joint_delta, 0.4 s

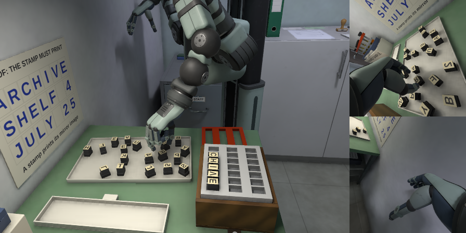R joints 170 41 89 142 80 -41 14, 282 -140 251, 0 0 -100, 100 0 0, 81, tips 13 -10 103, 18 89 104, 3 90 105, -11 90 102. L joints 143 -7 -58 136 -52 13 -22, 394 372 52, 1 0 -100, -98 -19 -1, 20, tips 13 -17 104, 13 -62 105, 5 -36 62, -8 -34 56. Torso joints 606. Base. Camera 547 906 425, -30 -83 -47, -93 37 -5

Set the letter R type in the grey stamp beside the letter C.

L498503500497500500499500t500500500i500500500m500499499r500500500 B500500500
